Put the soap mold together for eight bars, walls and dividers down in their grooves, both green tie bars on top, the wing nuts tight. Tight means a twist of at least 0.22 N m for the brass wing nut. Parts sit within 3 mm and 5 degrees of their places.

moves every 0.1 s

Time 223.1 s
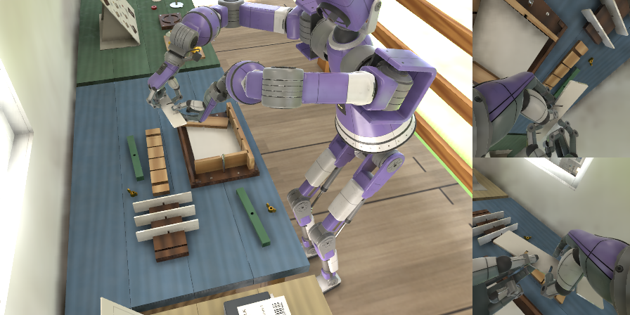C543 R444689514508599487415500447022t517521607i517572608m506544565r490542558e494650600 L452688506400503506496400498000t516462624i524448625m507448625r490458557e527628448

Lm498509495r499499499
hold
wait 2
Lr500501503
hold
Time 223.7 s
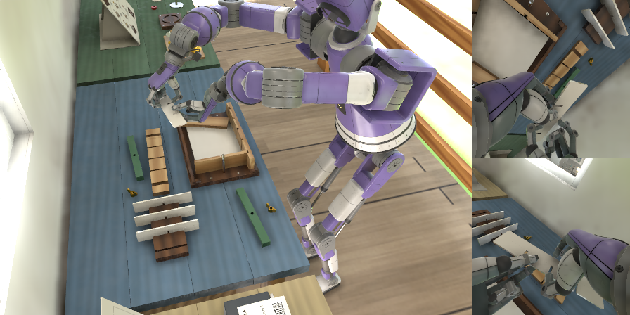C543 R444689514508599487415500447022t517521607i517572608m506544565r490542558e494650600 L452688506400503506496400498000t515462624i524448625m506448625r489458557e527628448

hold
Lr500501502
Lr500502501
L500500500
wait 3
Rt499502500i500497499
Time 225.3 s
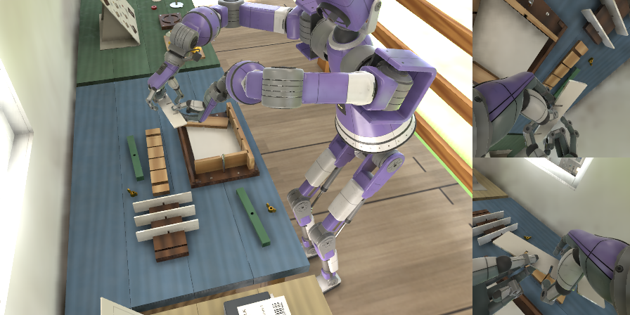C543 R444689514508599487415500447039t515510615i515584616m506544570r490541563e494650600 L452688506400503506496400498000t515462624i524448625m506448625r489461560e527628448

Rt499498503i500502503m500500504r500499503
Rt500499502m500500503r500500502
Rt500499501
Rm500500501
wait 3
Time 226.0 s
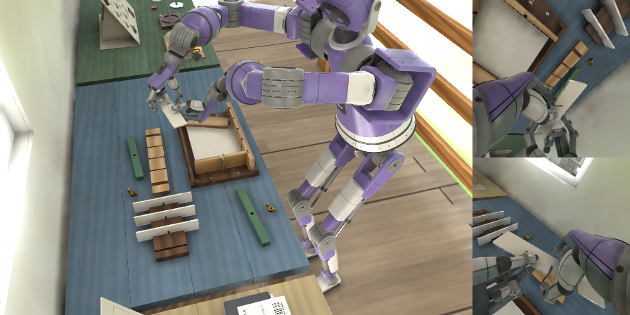C543 R444689514508599487415500447041t515509617i515585618m506544574r490540566e494650600 L452688506400503506496400498000t515462624i524448625m506448625r489461560e527628448

R499495502
R498486505
R497478508
R496474509
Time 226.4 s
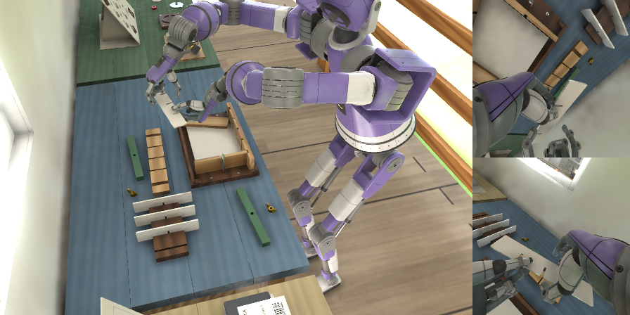C543 R443683516508599487415500447041t515509617i515585618m506544574r490540566e495648601 L452688506400503506497400498000t515462624i524448625m506448625r489461560e527628448

R496474510
R496475509
R497482507
hold
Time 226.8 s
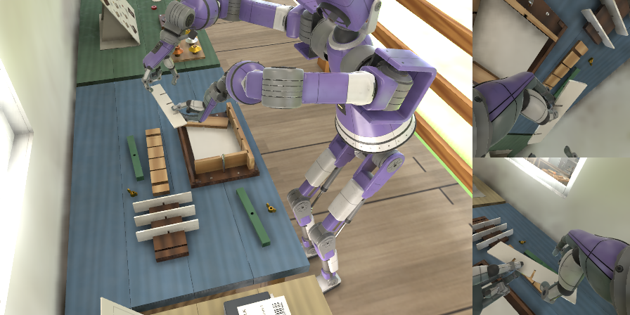C543 R441674519508599487415500447041t515509617i515585618m506544574r490540566e495645601 L452688506400503506497400498000t515462624i524448625m506448625r489461560e527628448

hold
hold
hold
R499499510 L501497493502497497500
R498497522 L502494486504494494500
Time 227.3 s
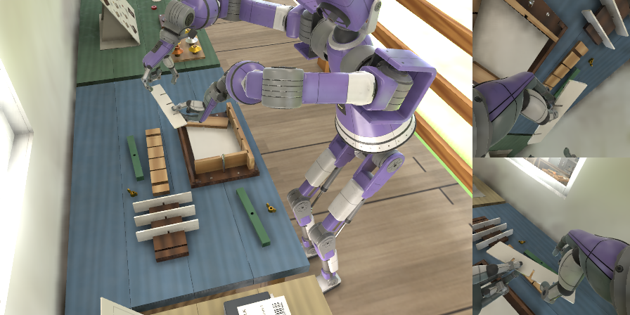C543 R441674520508599487415500447041t515509617i515585618m506544574r490540566e495645602 L452688505400505505495400497000t515462624i524448625m506448625r489461560e527628447

R497495533 L503492479506491491500
R497495538 L503491475507489489500e509486487
R497495541 L503490470508487488500e510485486
R497495540 L503490470508487488500
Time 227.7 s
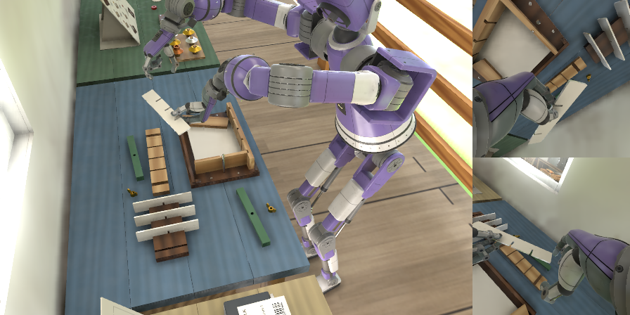C543 R439672535508599487415500447041t515509617i515585618m506544574r490540566e501645611 L454685495402519491482403485000t515462624i524448625m506448625r489461560e531622442

R497495535 L503491470509487489500
R498496527 L502492471510488489500
R499498516 L502493470510487490500
L503494470510487490500
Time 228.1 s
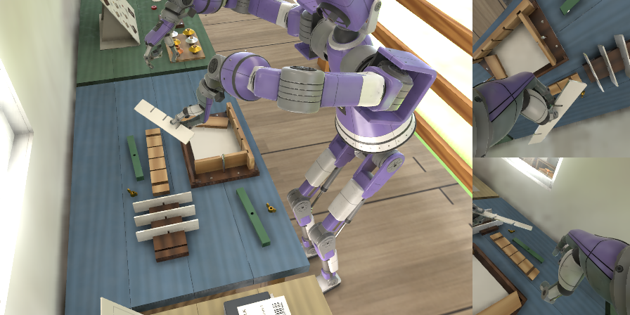C543 R438670547508599487415500447041t515509617i515585618m506544574r490540566e506644616 L455683483409535479472409470000t515462624i524448625m506448625r489461560e536621434

L503495470511487491500
L502496470512488491500
L502496470512488492500
L502496469512487493500e511502483
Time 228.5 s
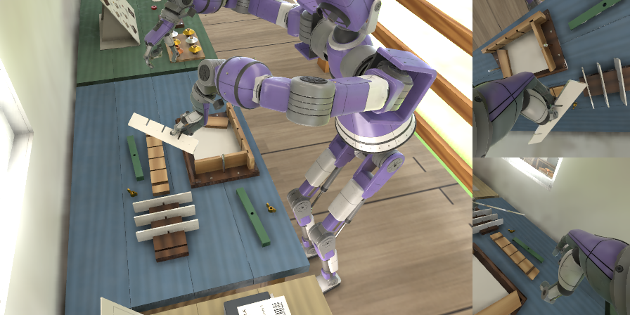C543 R438670547508599487415500447041t515509617i515585618m506544574r490540566e506644616 L457681469420552470468421448000t515462624i524448625m506448625r489461560e540623426

L503497469512487493500
L502498469512487494500
L502500470513488494500
L502500469513487495500
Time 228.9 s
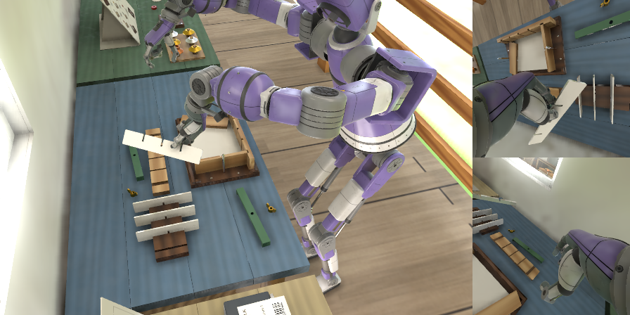C543 R438670547508599487415500447041t515509617i515585618m506544574r490540566e506644616 L459681456431565467473435429000t515462624i524448625m506448625r489461560e545626420

L503500469513487496500
L503501469513488496500
L503502469514488497500e513509486
L503503468514487498500
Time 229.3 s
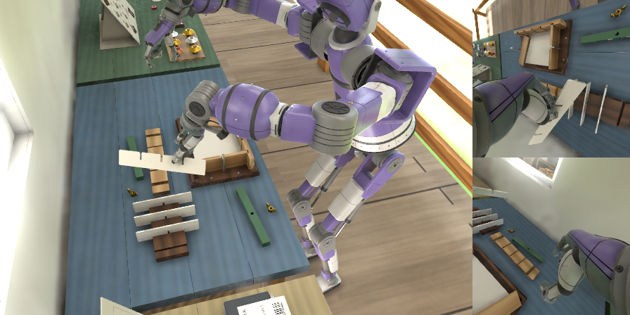C543 R438670547508599487415500447041t515509617i515585618m506544574r490540566e506644616 L461682443441575469484452413000t515462624i524448625m506448625r489461560e551630413

L503503468514487498500
L503505468515487498500
L503505469514488500500
L503506469514488500500
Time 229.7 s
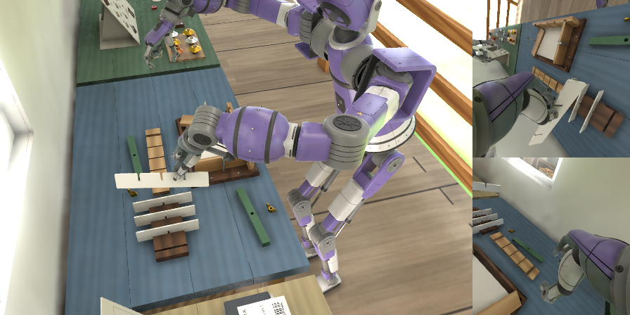C543 R438670547508599487415500447041t515509617i515585618m506544574r490540566e506644616 L462683432447581475499470405000t515462624i524448625m506448625r489461560e557636408

L504506469514488501500e515511489
Re501497501 L504508468514487501500
L503516470513488502500
L502524475511490502500
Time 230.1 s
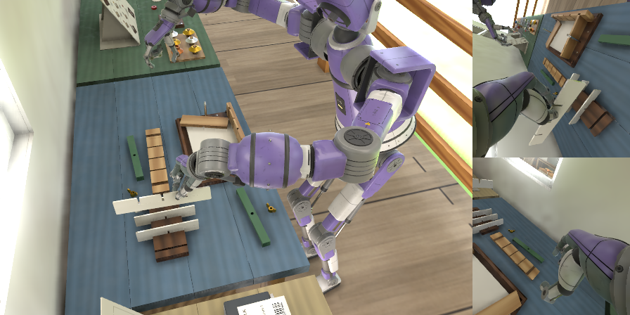C543 R438670547508599487415500447041t515509617i515585618m506544574r490540566e506643617 L464688417450585483519492402000t515462624i524448625m506448625r489461560e563641404

L502535483507493502500
L501539491503496501500
L501541497
L501539499501500501500e498518502
